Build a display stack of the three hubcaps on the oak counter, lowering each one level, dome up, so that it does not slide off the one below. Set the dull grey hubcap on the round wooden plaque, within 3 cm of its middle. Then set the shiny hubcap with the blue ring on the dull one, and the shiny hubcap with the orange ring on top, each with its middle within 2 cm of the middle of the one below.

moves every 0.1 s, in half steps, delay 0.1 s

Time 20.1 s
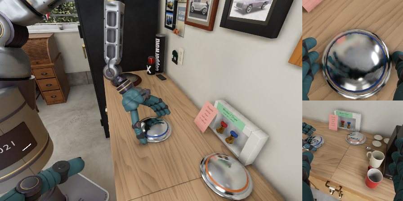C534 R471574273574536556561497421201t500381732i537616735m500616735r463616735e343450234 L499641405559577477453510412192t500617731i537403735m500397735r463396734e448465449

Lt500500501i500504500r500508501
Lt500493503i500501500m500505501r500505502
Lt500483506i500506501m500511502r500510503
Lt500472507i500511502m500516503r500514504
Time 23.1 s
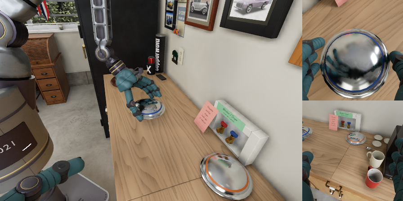C534 R471574273574536556561497421201t500381732i537616735m500616735r463616735e343450234 L488623433562577484464510407188t500611732i537419737m500394734r463395733e426445459

L461486599500482500500
L460486599502482501500
L459488598502480501500e469494526
L457488596502480501500e468494528
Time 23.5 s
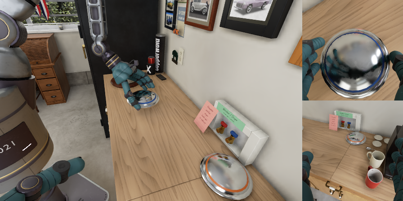C534 R471574274574536556561497421201t500381732i537616735m500616735r463616735e343450234 L480621455564577492476510403188t500611732i537419737m500394734r463395733e418443466

L453488594502480501500e469498524
L453488594503480499500
L455488595500480500500
L457488597500480500500
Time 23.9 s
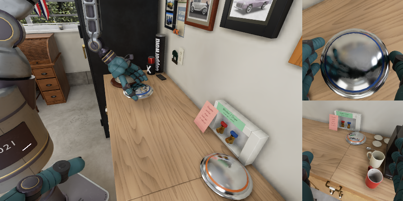C534 R471574274574536556561497421201t500381732i537616735m500616735r463616735e343450234 L470620476564577502491510401188t500611732i537419737m500394734r463395733e411442471

L457490597502480501500t500476505m500523504
L455492597502480501500
L457492596502480501500
L457492597503480499500e481504519
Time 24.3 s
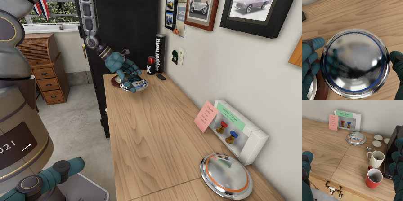C534 R471574274574536556561497421201t500381732i537616735m500616735r463616735e343450234 L462619497563577510505509401188t500611732i537419737m500395734r463396733e407442475

L457492596503480499500e483506522
L457492597502482501500e485508520
L459494596502484501500e488508519
L459496596502484501500e490512520
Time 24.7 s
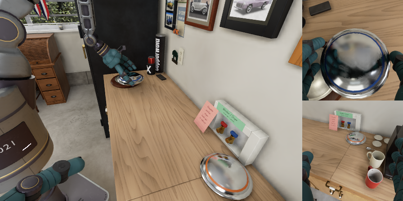C534 R471574274574536556561497421201t500381732i537616735m500616735r463616735e343450234 L453618519562577518518509402188t500612732i537419737m500395734r463396733e402443481

L457496596504484501500e490514520
L458496594504484501500
L463500583502486501500
L470506568503490499500
